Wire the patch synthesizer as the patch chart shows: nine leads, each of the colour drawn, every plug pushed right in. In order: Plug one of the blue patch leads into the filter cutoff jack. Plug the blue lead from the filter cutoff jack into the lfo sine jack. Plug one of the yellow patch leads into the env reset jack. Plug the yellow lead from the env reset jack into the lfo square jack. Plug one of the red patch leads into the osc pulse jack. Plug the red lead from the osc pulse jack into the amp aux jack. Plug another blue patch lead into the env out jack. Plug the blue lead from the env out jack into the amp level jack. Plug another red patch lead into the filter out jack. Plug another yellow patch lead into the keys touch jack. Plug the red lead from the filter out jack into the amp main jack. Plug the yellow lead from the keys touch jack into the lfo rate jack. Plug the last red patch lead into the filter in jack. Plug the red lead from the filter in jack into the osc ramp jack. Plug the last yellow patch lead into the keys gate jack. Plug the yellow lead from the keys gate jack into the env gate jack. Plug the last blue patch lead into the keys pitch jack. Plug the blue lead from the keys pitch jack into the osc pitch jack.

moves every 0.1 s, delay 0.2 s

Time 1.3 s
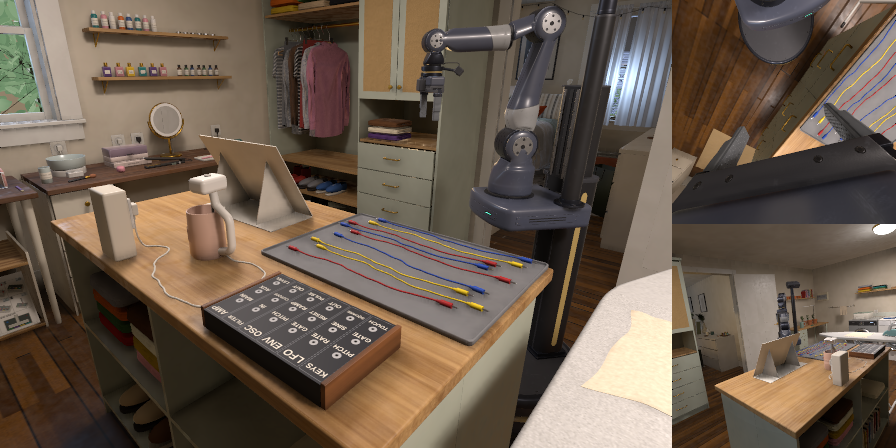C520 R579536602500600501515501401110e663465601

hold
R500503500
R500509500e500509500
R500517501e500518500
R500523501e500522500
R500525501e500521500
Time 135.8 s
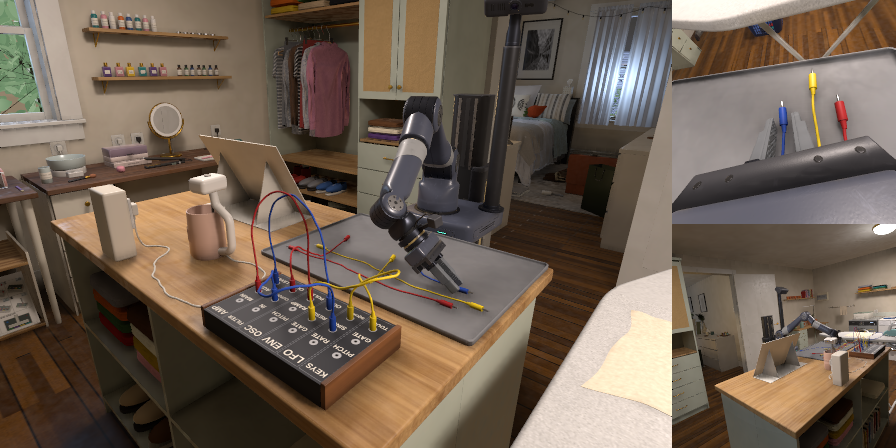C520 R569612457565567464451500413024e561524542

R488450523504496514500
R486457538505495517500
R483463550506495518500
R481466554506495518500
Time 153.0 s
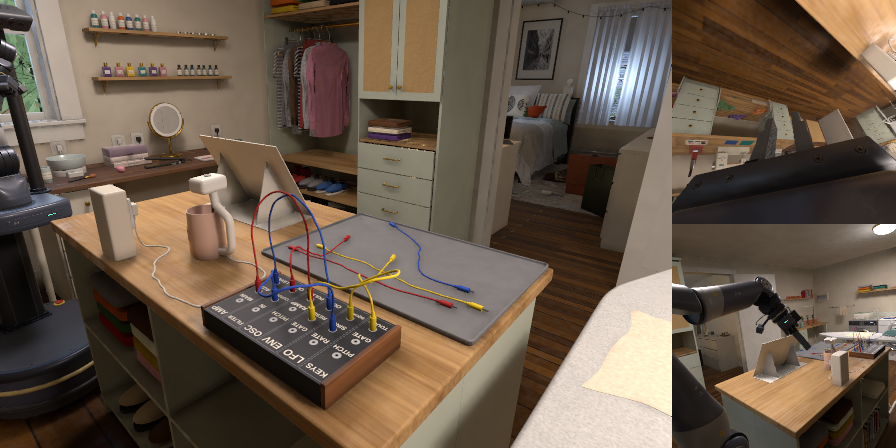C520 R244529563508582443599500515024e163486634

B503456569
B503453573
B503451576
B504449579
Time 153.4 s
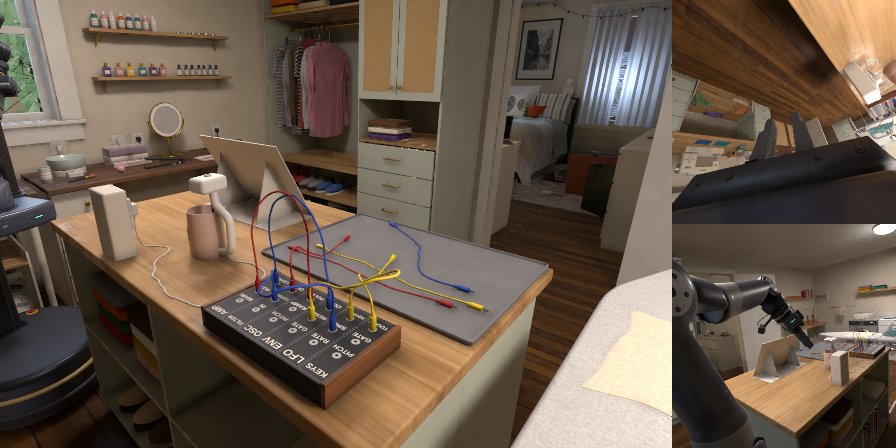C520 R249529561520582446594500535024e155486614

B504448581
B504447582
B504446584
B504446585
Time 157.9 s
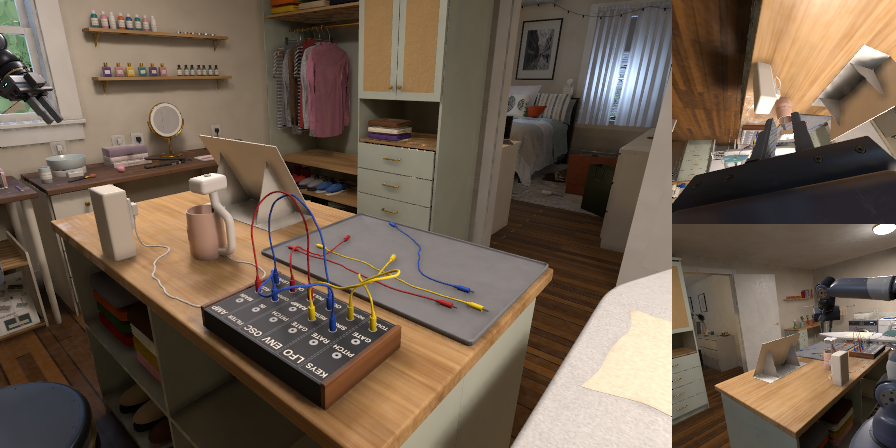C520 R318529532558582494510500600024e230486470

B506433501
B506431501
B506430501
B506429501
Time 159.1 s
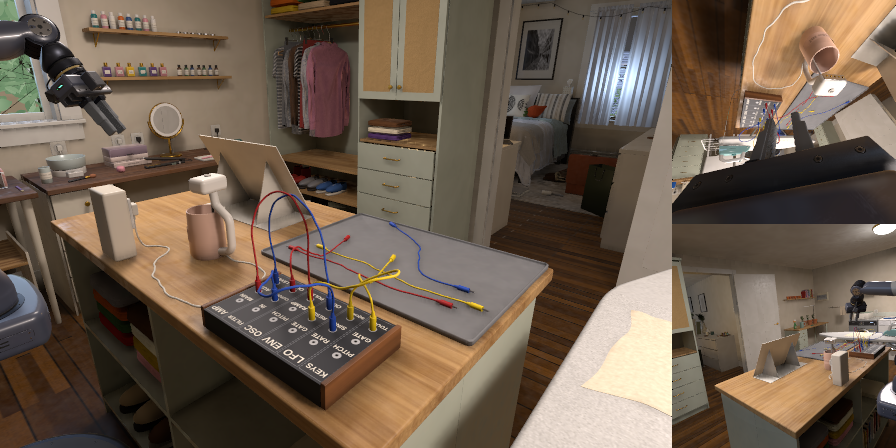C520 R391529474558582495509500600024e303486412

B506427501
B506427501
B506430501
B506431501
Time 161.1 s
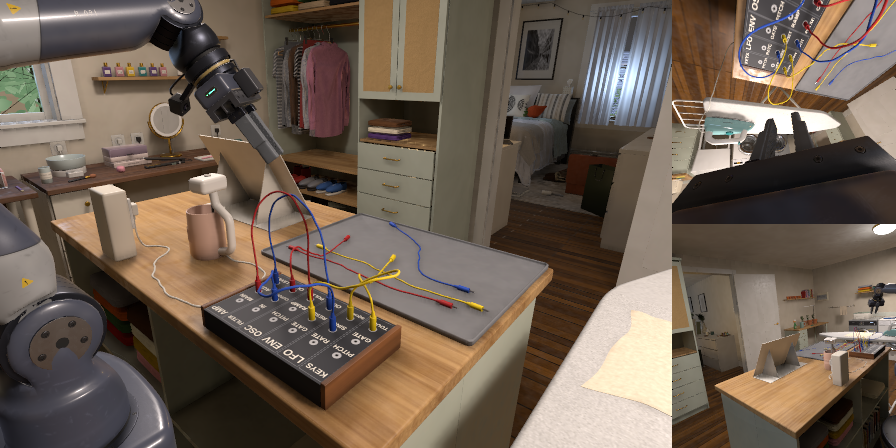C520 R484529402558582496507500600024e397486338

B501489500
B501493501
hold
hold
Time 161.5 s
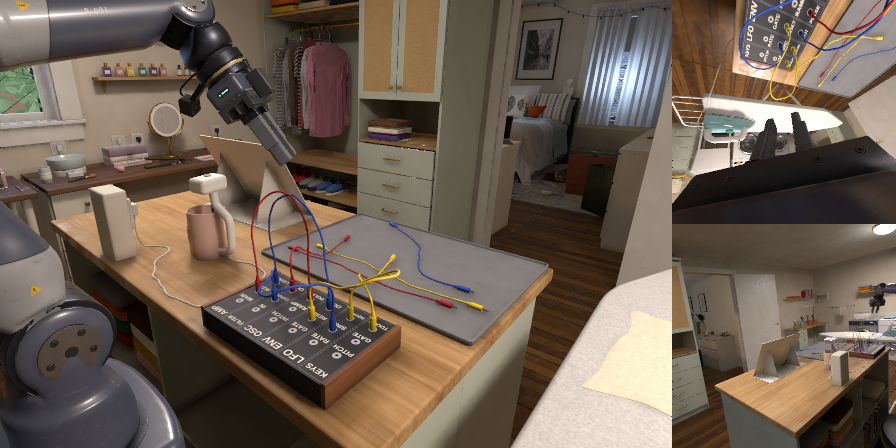C520 R488529399558582496507500600024e401486335

hold
hold
R503506515504504503500
R505513532509509506500
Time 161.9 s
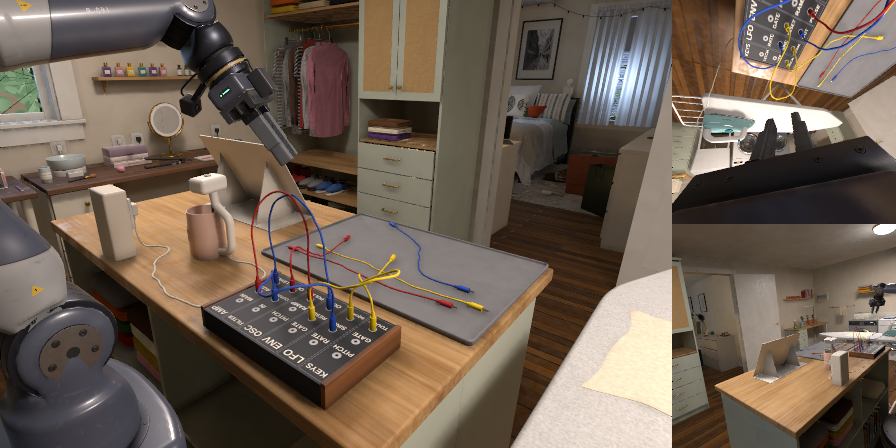C520 R488529399558582496507500600024e401486335

R508519547512514508500
R508522556515517510500
R509524561517518511500
R510524563518518511500
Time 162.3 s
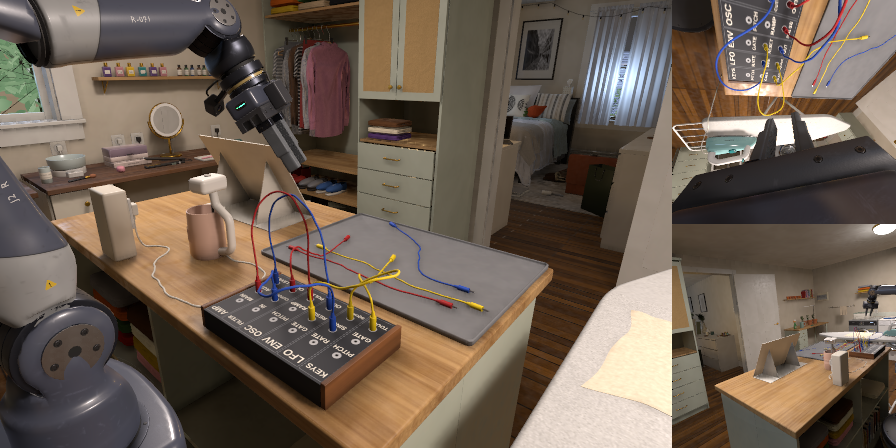C520 R491537418547588500527485595024e413482349

R510525564518518510500
R510525564518518511500
R510525564519519511500
R511525562519519511500
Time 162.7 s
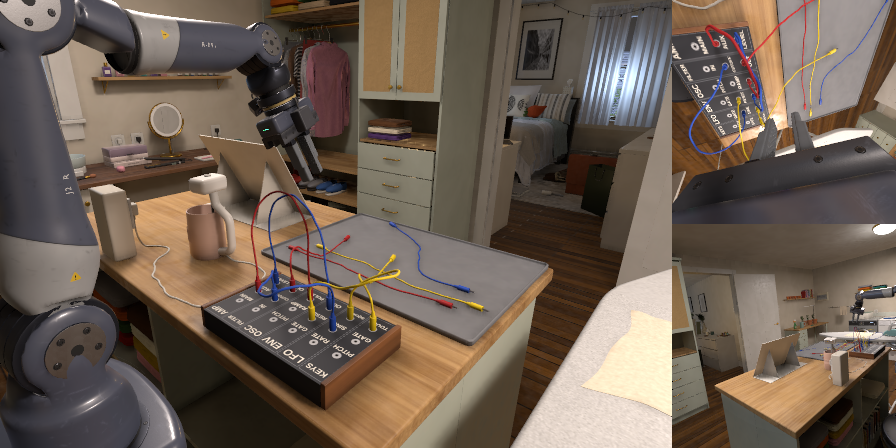C520 R495548446534593512555470578024e426483369

R511528561519519511500
R511531561519519511500
R510532560519519511500
R510534558519519511500
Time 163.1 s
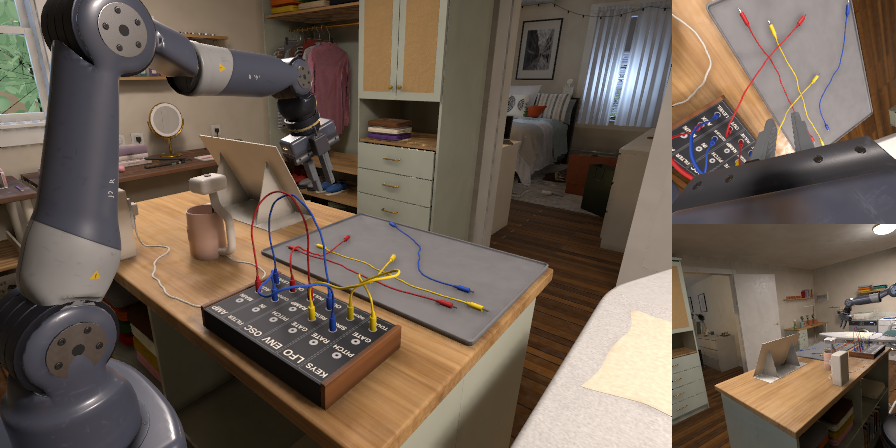C520 R499561473525593529580464548024e438489386

R511535557520519511500
R511535557520519511500
R511534557519519511500
R511535557519519511500
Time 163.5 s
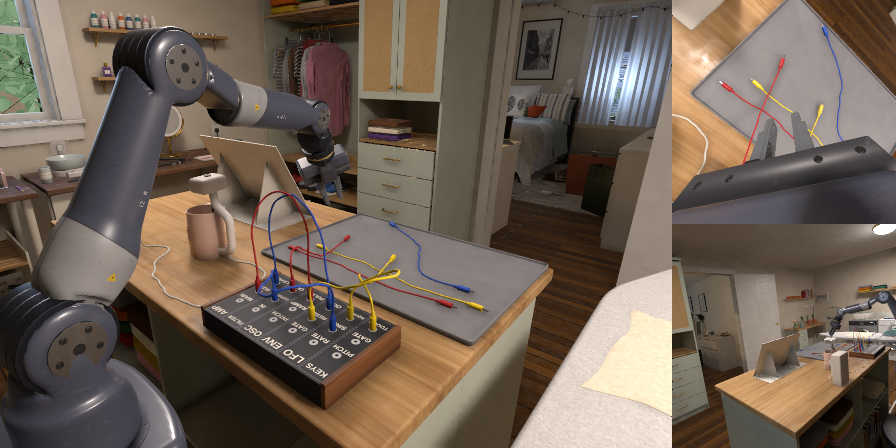C520 R504576498520586547595470513024e447500402

R511535556519519511500
R510536553519519511500
R509539545518518510500
R508541535515515508500
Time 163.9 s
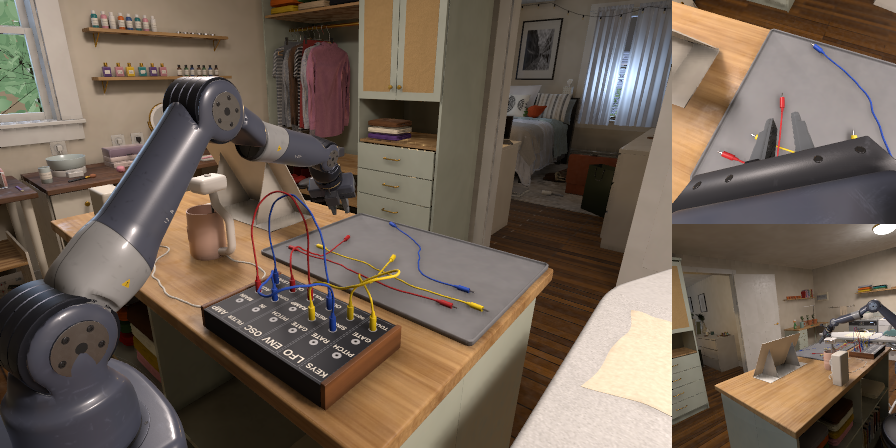C520 R508593522522575562597488479024e454516418

R505536522510509505500
R502528511
R501513503
R501503500
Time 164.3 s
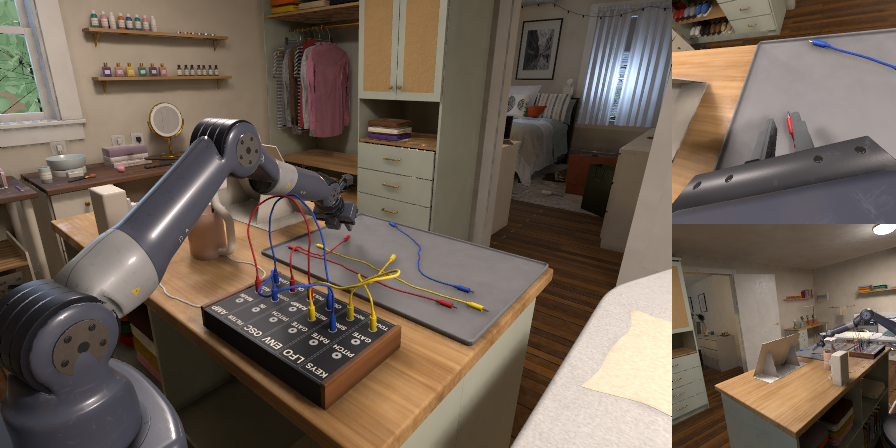C520 R510609533526567569593500465024e457530427

hold
R501499499500501500500
hold
hold
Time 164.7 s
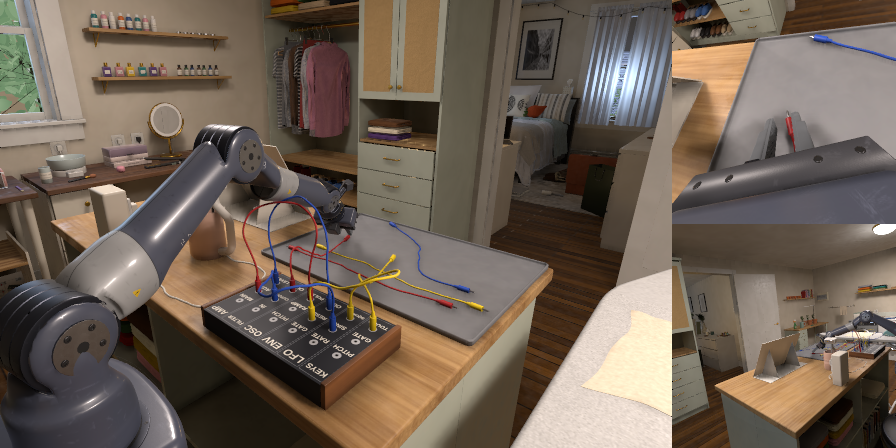C520 R511610533526567569593500464024e457531427

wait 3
R499498497
hold
hold
R500498499
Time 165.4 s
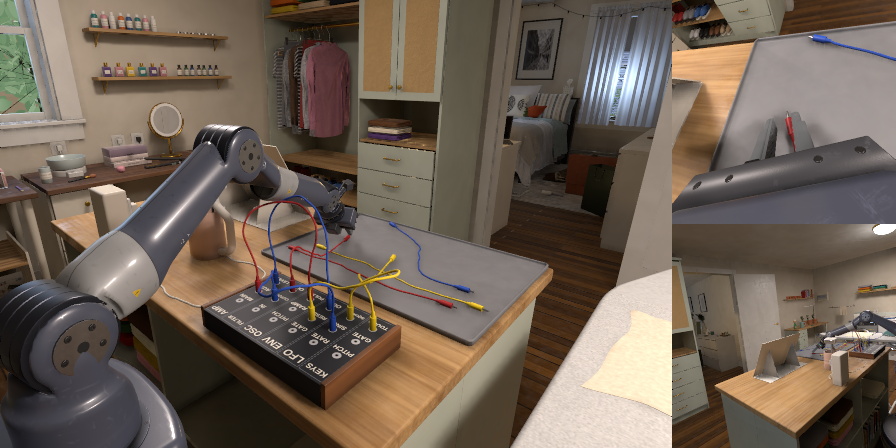C520 R510610533527567569593500464024e457531427

hold
R501499499
R502501497500499500500
R504503496
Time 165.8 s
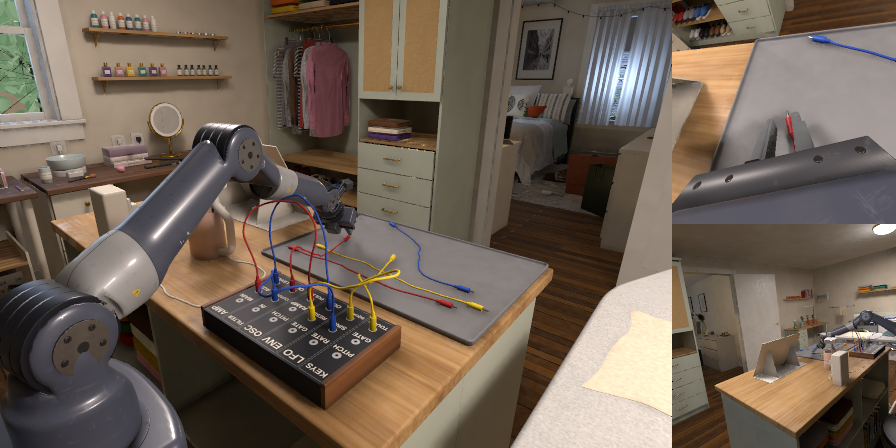C520 R510610533527567569593500464024e457531427

R503504496
R501505498
R500506499
R500507499
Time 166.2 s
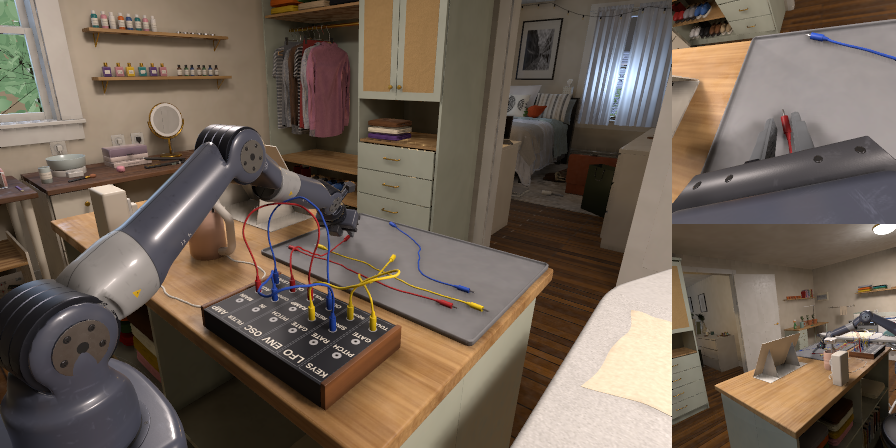C520 R512612532526567569594500465024e458531427

R500505499
R500504499
R500502499501500499500
hold
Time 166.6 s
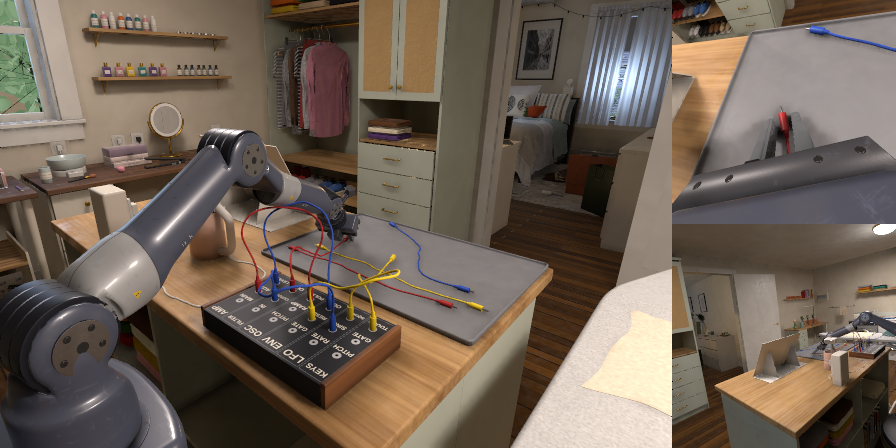C520 R512614532526567569594500465024e459533427

hold
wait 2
R499500499499500501476
hold
hold
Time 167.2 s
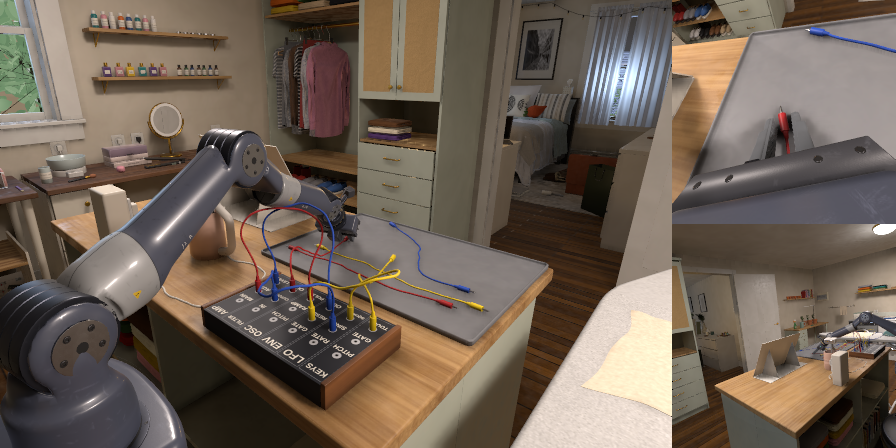C520 R512614532527567570593500465024e459533427

hold
hold
hold
R498492497500499499500
R497478494500498498500
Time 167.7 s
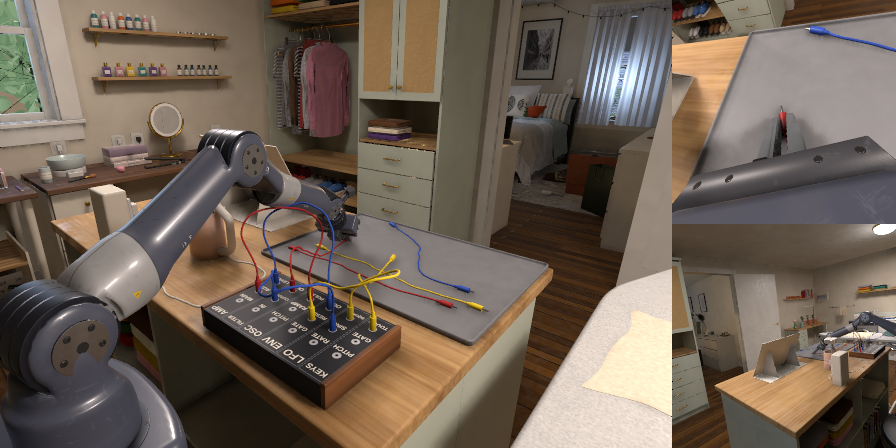C520 R512614532526567569594500465011e459533427

R492463488497493494500
R485455480491486488500
R476455472488481484500
R468462464487479483500
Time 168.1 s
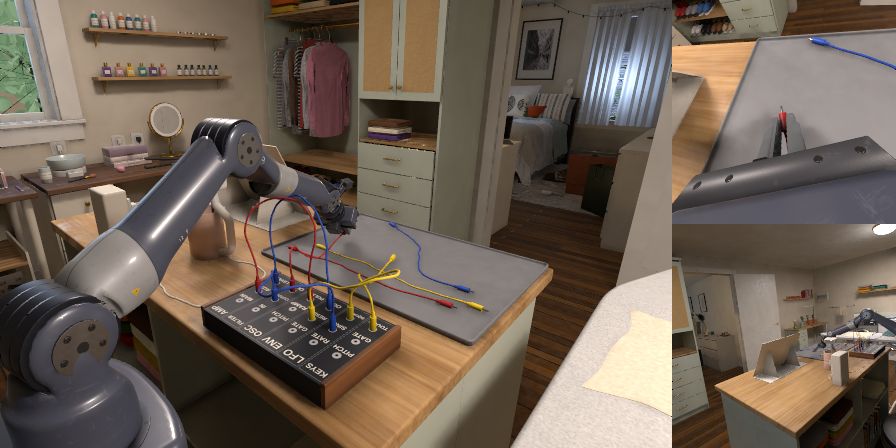C520 R509604529526568569596492472011e455522422

R462468458486478482500
R460473456486479483500
R460476456487480483500
R460477455487480483500
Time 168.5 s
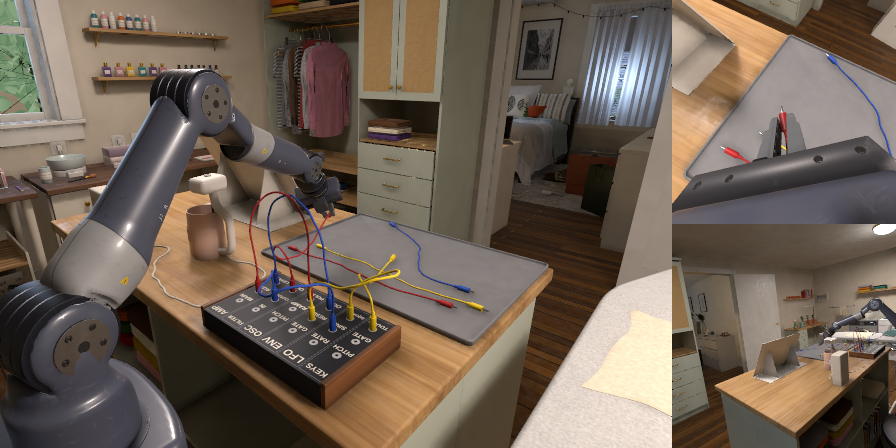C520 R495588513524574563593465506011e444502408

R459476454487479483500
R460476454486479483500
R461477454486480483500
R460477454487480483500
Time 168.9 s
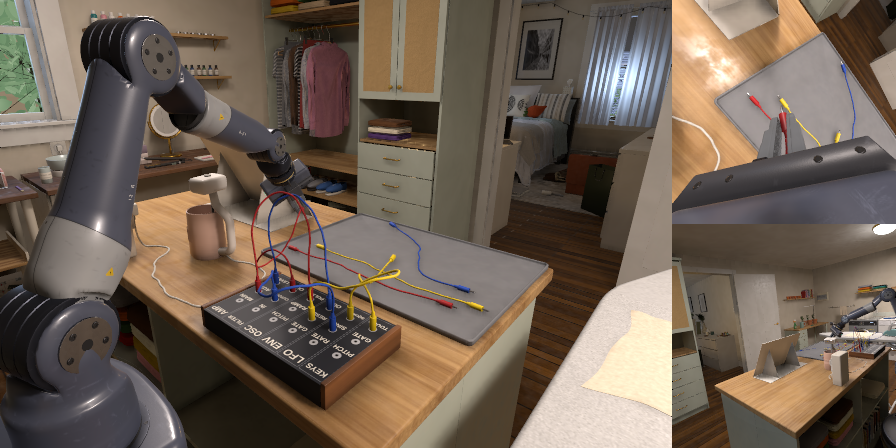C520 R477578495525579556574447541011e432489391

R460476454487479483500
R462476454486479483500
R462479453486479483500
R461484452486479483500
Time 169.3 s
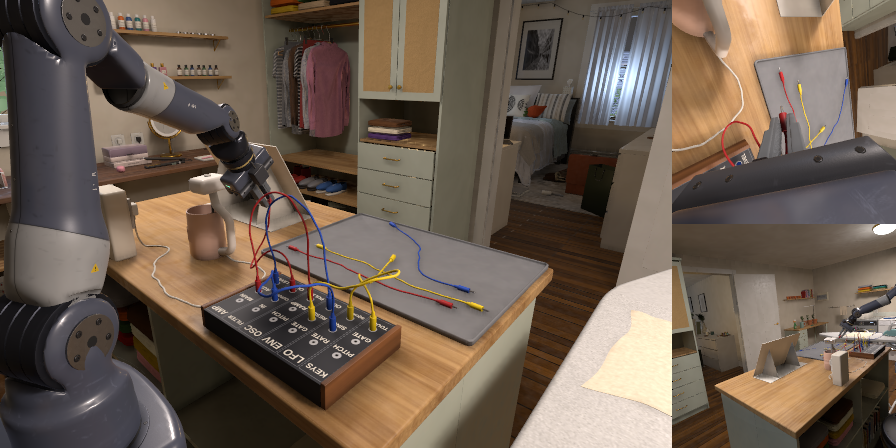C520 R460568475530582549542443570011e421483370

R463495452486479482500
R466509452486478482500
R468523452486478482500
R471532454486480483500
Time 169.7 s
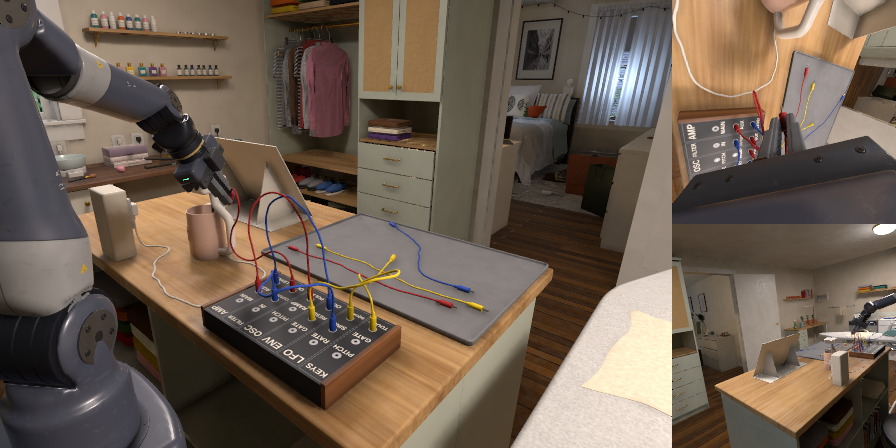C520 R444563455538582543502453588011e418482350

R476538458487480483500
R481542460486479483500
R498544469487479483500
R523543484488481484500
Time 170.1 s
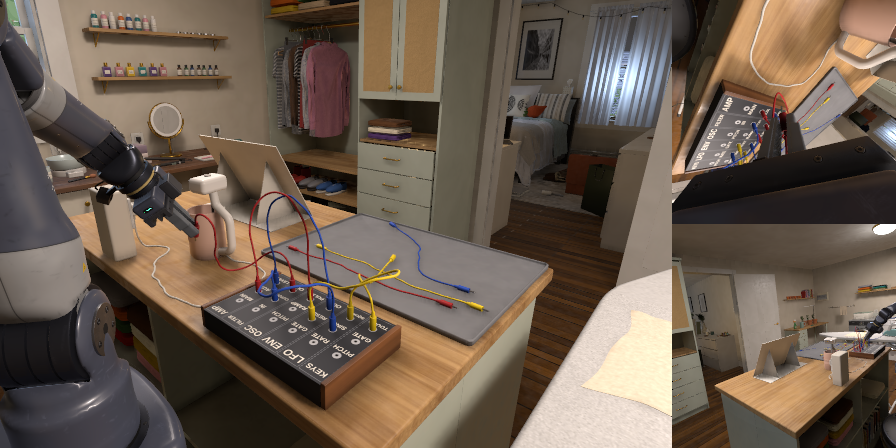C520 R432577436546579540464475590011e421482345

R542534496491486488500
R551520500495492494500
R547508501498497497500
R537504501
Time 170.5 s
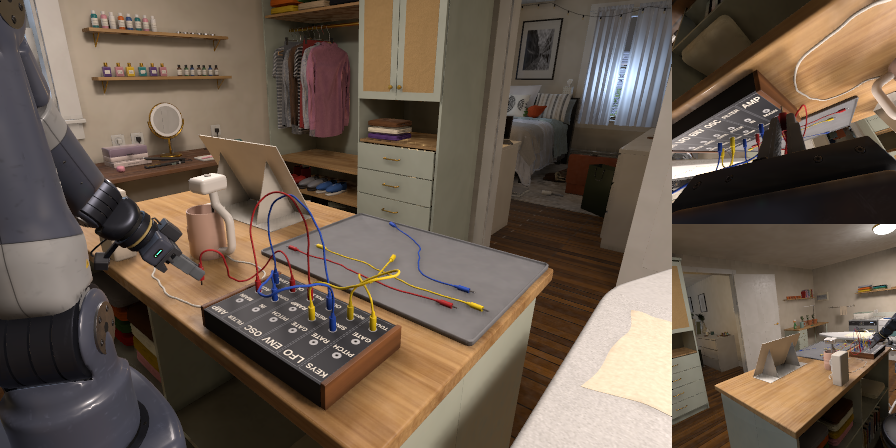C520 R442593430552575540440499580011e418482355

R522503501
R510501501
R503499500
R501499500
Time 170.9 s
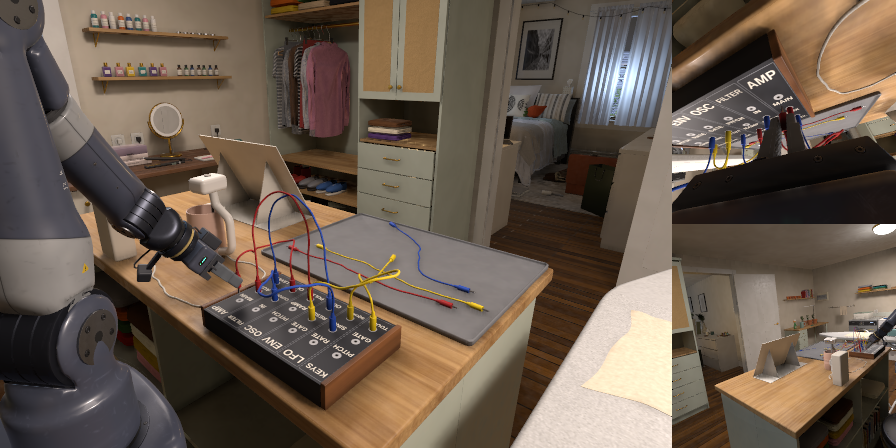C520 R456596430552575540439500579011e418482359

hold
hold
hold
hold
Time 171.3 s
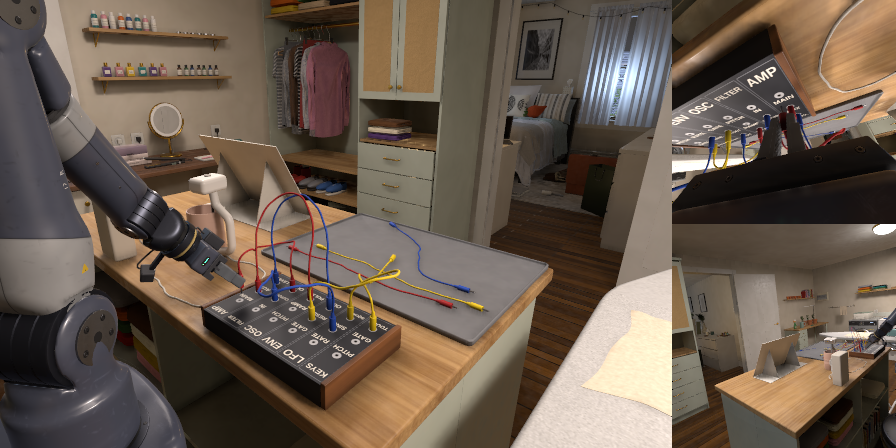C520 R456596430552575540439500579011e418482359

hold
hold
R501500501
hold
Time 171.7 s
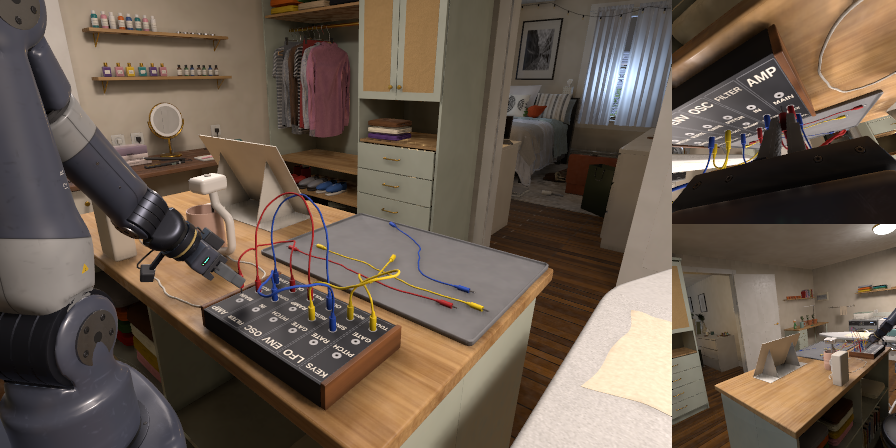C520 R456596430552575540439500579011e418482359

hold
hold
hold
hold
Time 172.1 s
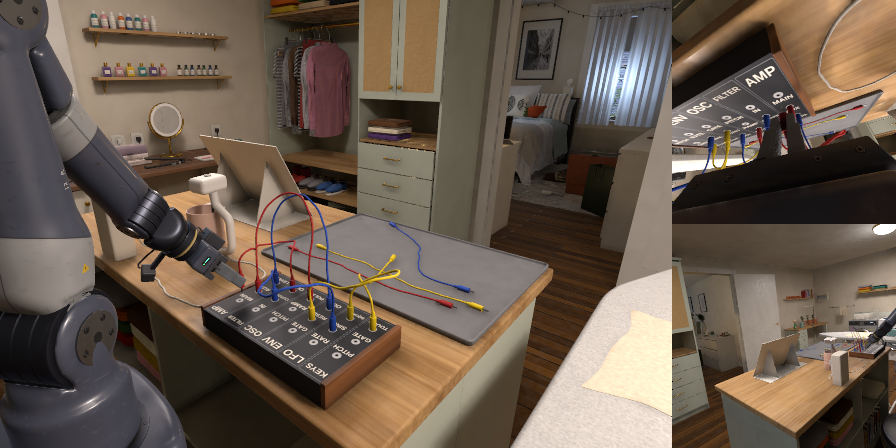C520 R456596431552575540439500579011e418482359

R500501499
R499503499
R498504498500500501500
R498504498
R498504498
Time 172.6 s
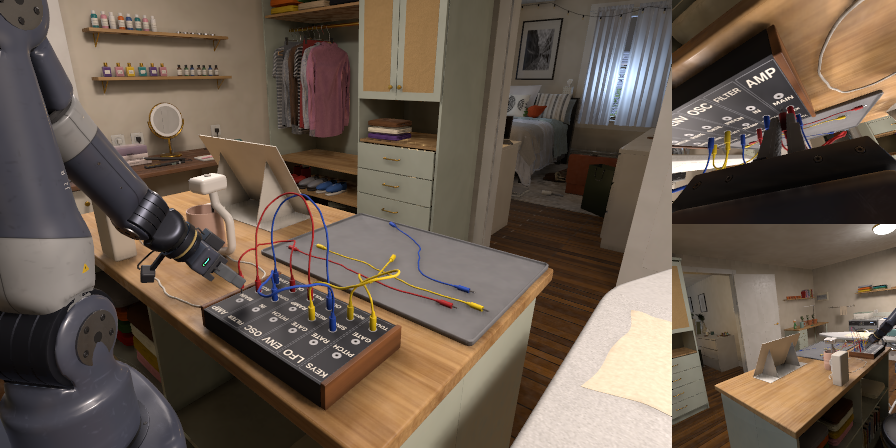C520 R455597430552575540439500579011e418482360

R498505498
R500505499501500500500
R501505499
R500505499
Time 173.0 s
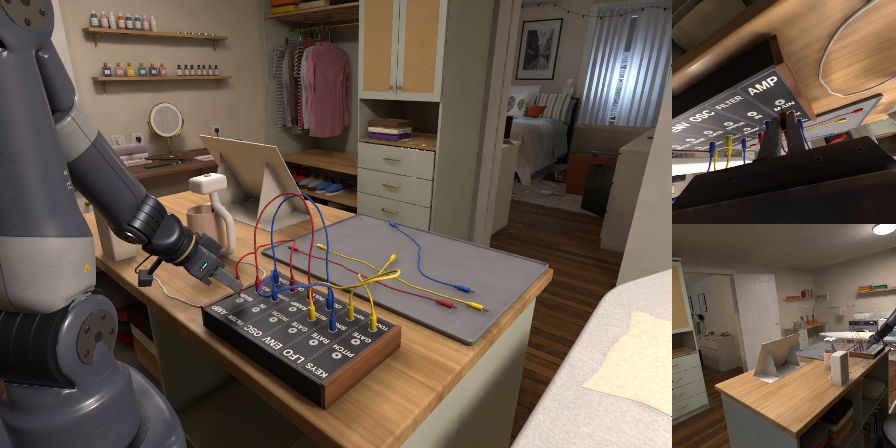C520 R454599430552575540439500579011e419482363

R500505499
R500505500
R500506500
R500506500499500501500
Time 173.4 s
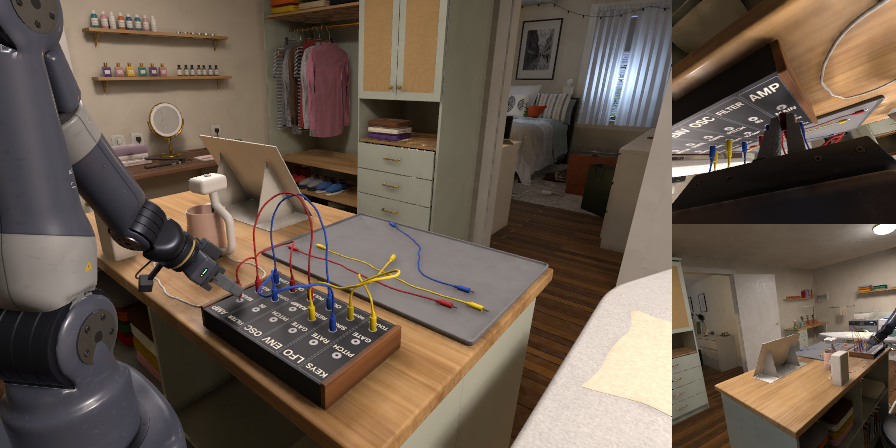C520 R455601429552575541439499579011e419482366

R500506500
R500507500
R500508500
hold
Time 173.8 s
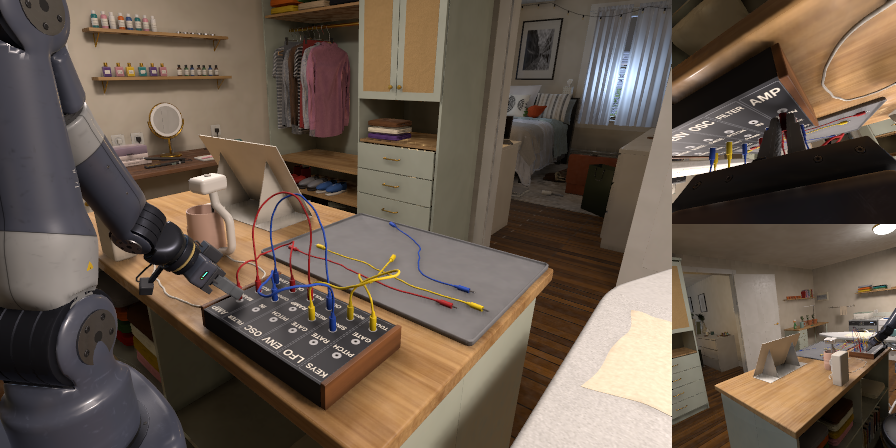C520 R454602429552575541439500579011e419482368

hold
R501501500
R501500500
R501500500500500501500
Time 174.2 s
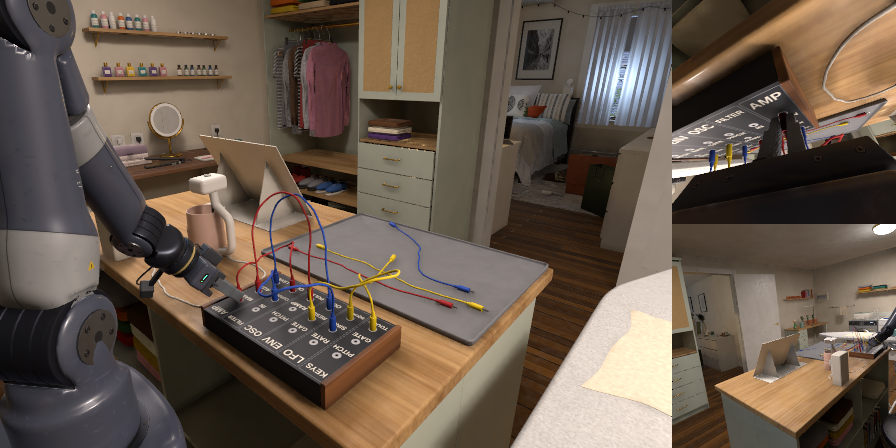C520 R454603429552575540439500579011e419483369

hold
hold
R500500500500500500512
R501499500
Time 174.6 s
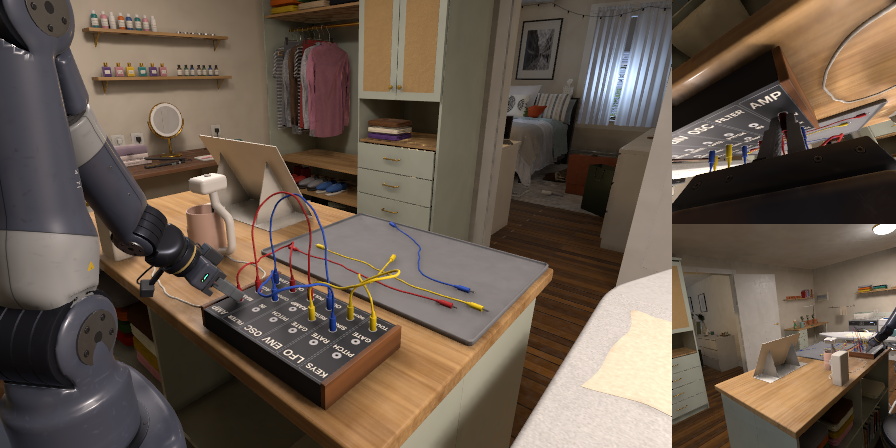C520 R454603429552576540439499579011e419482369

hold
hold
R498496497
R490485492
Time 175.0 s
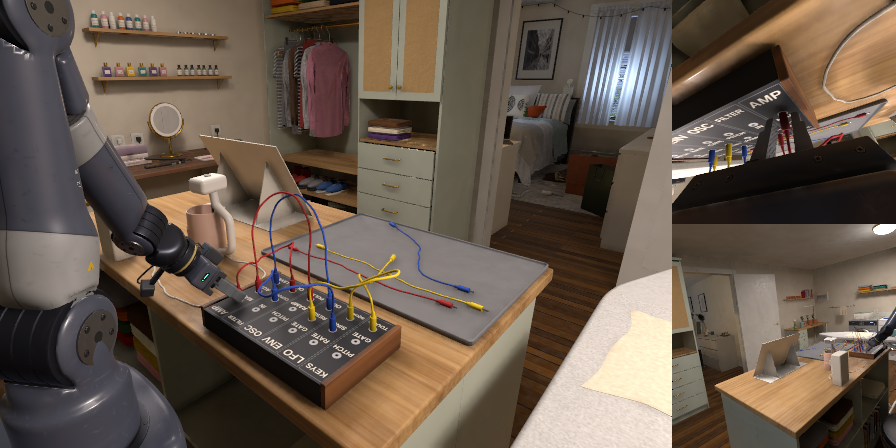C520 R455603430552576540439500579023e419482369

R482473485
R474461480
R468454478501502502500
R464450483503506506500
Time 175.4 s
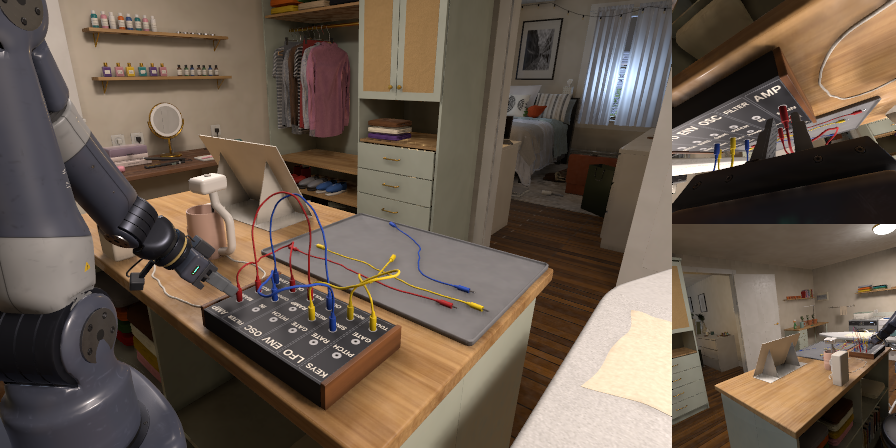C520 R449594426552575541439500579023e418482347

R467448494506511511500
R478446509510518516500
R495449524513522519500
R516459536513523518500
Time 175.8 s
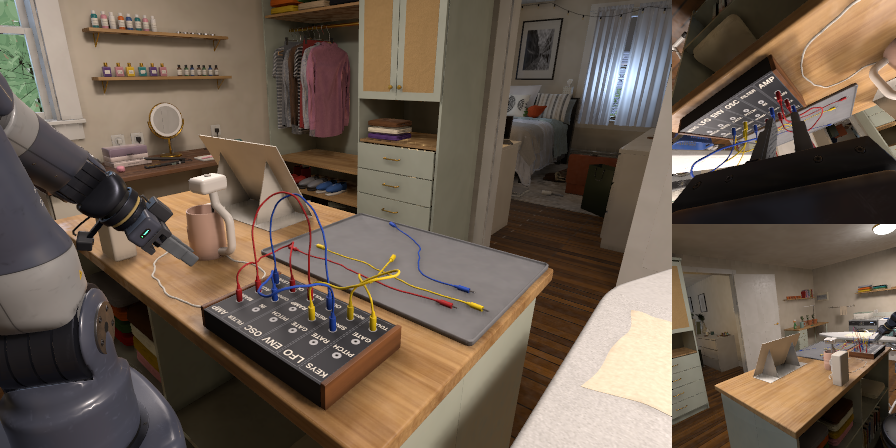C520 R435572421549577541450487585023e426488324

R532467544513522517500
R539472547513520516500
R541472547513520516500
R541472545512519515500
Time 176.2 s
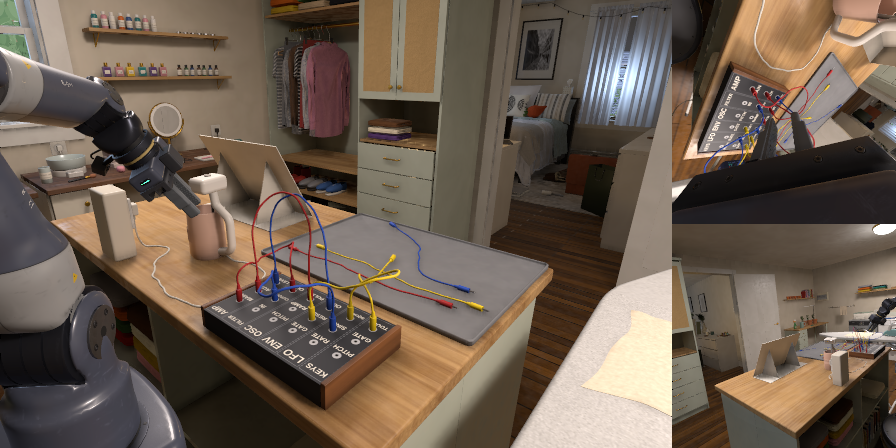C520 R443555437541582541487461591023e416485333

R542475545513520515500
R545483545514521516500
R549494543514522517500
R551511537514522517500
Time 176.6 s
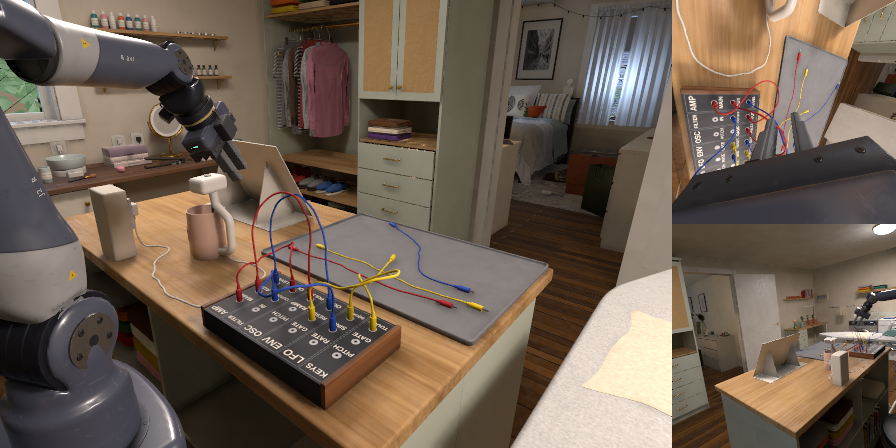C520 R461544457534583545525446581023e417482353

R551526530514522517500
R551535525513522517500
R550539522513521516500
R549541521513521516500
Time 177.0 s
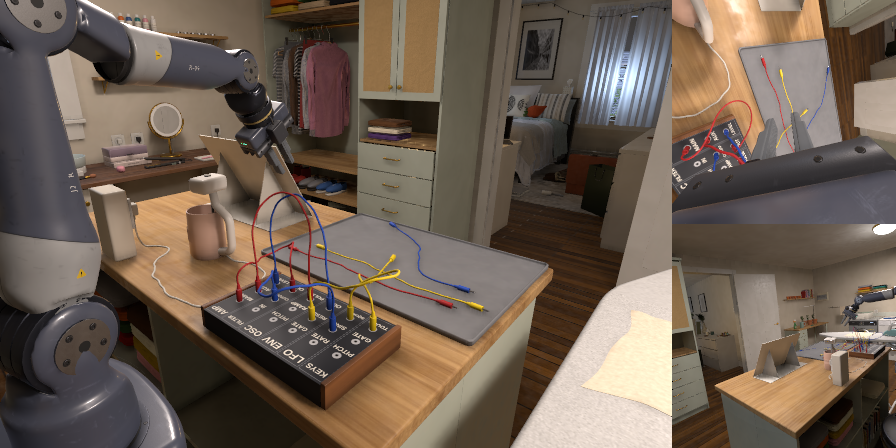C520 R483551472528581551562444555023e427483372

R549541520513520516500
R549541520513520516500
R549542520513521516500
R549542520512521516500
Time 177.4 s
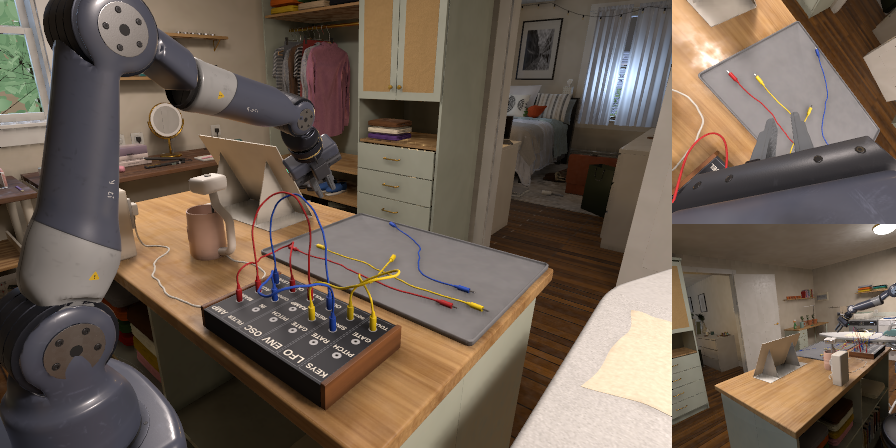C520 R504568481525577559587455522023e443491387

R549542519512520516500
R548541519513520515500
R545543518513520515500
R538547515511519515500
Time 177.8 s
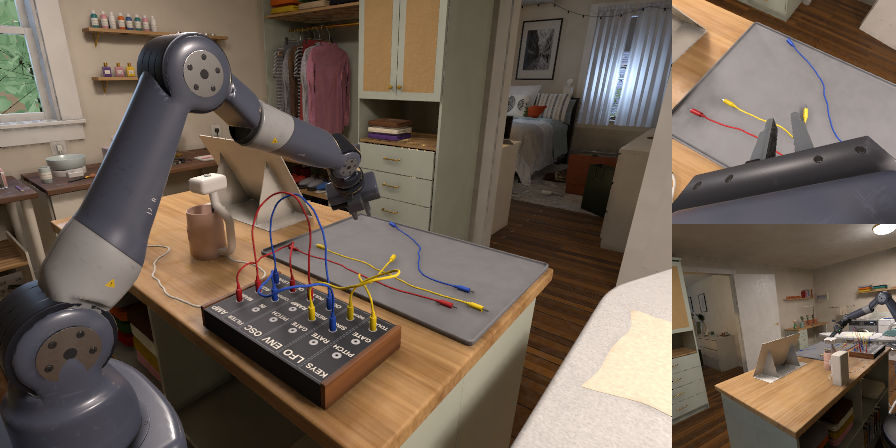C520 R525586490525572564597477488023e460505399

R528546512509515512500
R516538508506508506500
R507528504502503502500
R502514501
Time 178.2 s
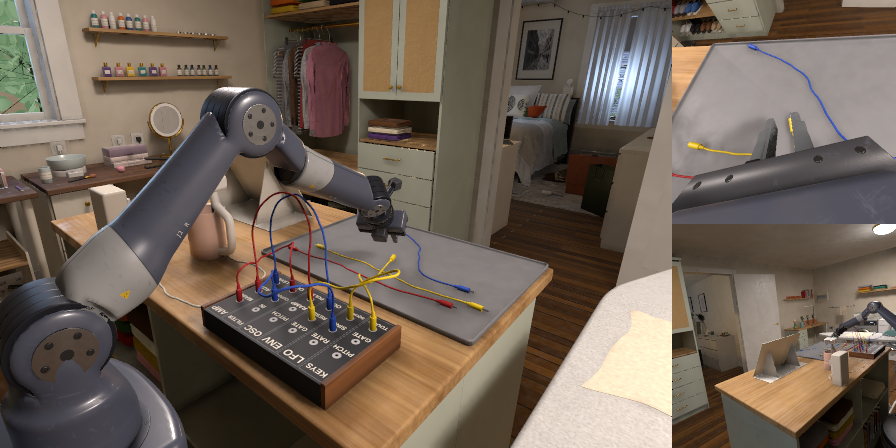C520 R540605496528567568593499462023e472520407

hold
hold
hold
hold
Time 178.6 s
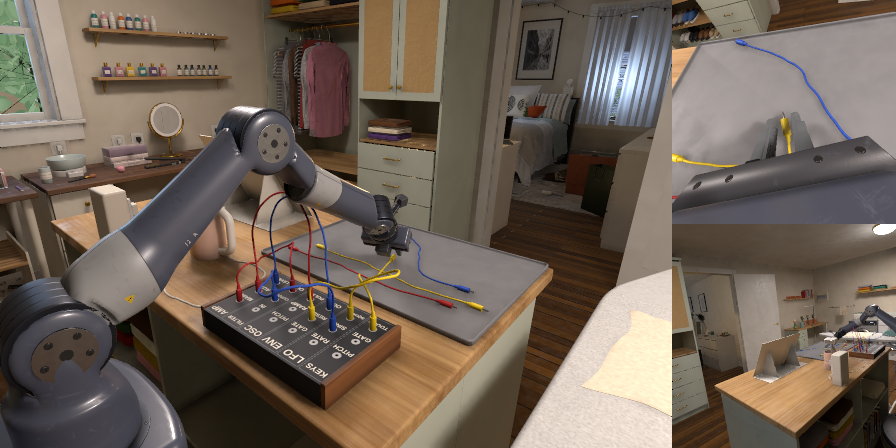C520 R541610497529567568592500461023e473522408

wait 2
R499499499
hold
R499499499
hold
R499499499
hold
R499502498
R498506498
R499508498501499500500
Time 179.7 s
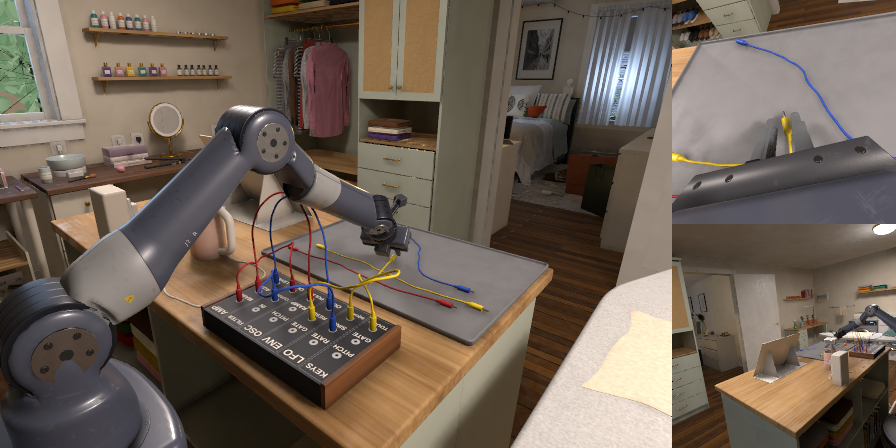C520 R541610496529567568592500461023e473522409

R499508499
R500507499
R499505499
R500503499
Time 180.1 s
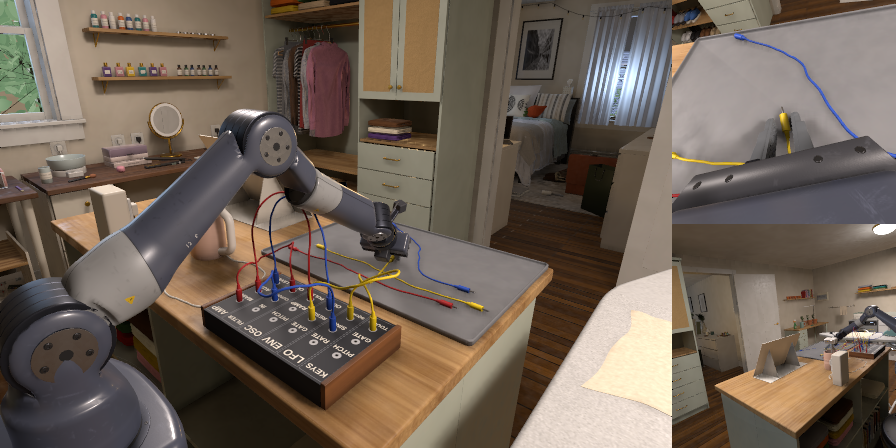C520 R541614496528567569593500462023e474524409

hold
hold
R499501499
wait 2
R499501499500500500477
hold
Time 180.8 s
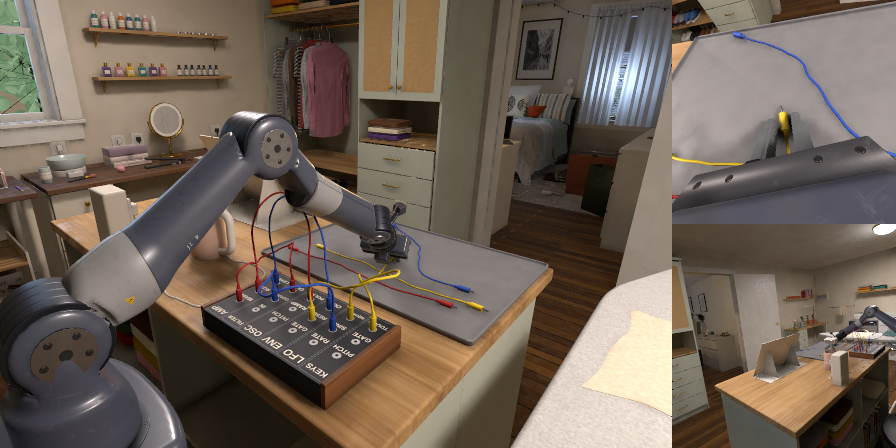C520 R541615496528567569593500462023e474524409

hold
hold
R499496498499500500500
R497482495499499499500
